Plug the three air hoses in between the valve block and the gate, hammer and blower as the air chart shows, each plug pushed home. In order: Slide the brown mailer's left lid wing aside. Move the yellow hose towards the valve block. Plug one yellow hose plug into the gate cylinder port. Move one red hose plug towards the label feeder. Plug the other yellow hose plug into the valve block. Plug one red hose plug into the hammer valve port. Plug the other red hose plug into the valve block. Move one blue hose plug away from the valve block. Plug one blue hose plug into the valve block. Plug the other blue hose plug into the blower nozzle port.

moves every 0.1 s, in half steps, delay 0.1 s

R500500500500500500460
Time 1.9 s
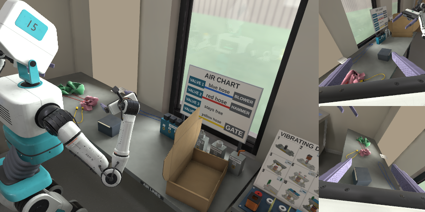C528 R448641530460531586580466549128e459688444 L341634596595531499498504400128e249674564

R505502491500502500460
R512504479498506500460
R523506455496512502460
R537510432492520503460
R545510415490524503460
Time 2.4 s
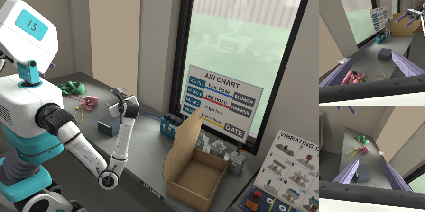C528 R452642523466532588584468544074e457689441 L341634596595531499498504400128e249674564

R550506408490526505500e475494432
R554502408490528505500e473482414
R554496408490528505500e473474418
R557490409492528505500e474468422
R559486411490530505500e476464430
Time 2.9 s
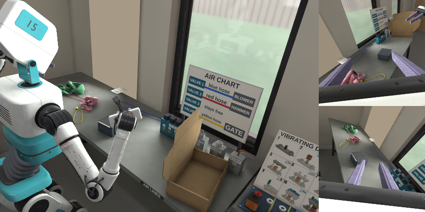C528 R466642498488538592594475523044e450687423 L341634596595531499498504400128e249674564

R559480411490530505500e479456434
R561474413492530505500e481452440
R561472415493532507500e484452447
R561472415493532507500e480448448
R563480413493532507500e479452454
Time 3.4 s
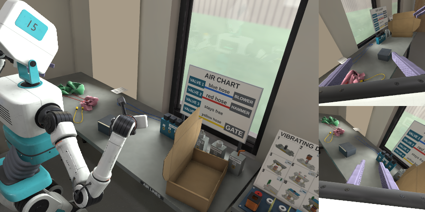C528 R483636474512544589598481496044e444675406 L341634596595531499498504400128e249674564

R563492409493534509500e469460457
R560506407493534511500e462466460
R558520407493532513500e469478471
R557532409495530513500e478492484
R553542414498530514500e479500490
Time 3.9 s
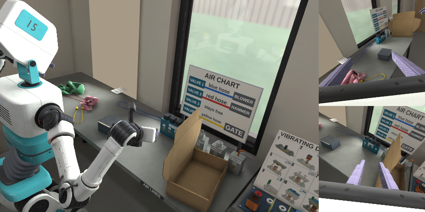C528 R499637449532552579594490468044e437665395 L341634596595531499498504400128e249674564

R546548423498526514500
R537548434497522512500
R527540451499516508500
R517528468499510506500
R508514485498506502500
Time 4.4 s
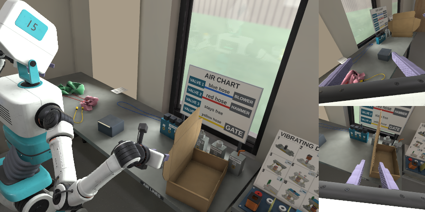C528 R509648431541557572587499451044e432666393 L341634596595531499498504400128e249674564

R504504496
R500500498500502500500
R500500500
R500500500500500500484
R502508504
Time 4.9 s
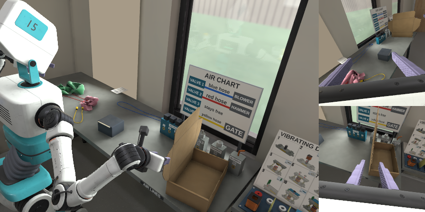C528 R509650430542557570586500449044e431666393 L341634596595531499498504400128e249674564

R505520508
R508540515
R512558521
R515564527
R517560530
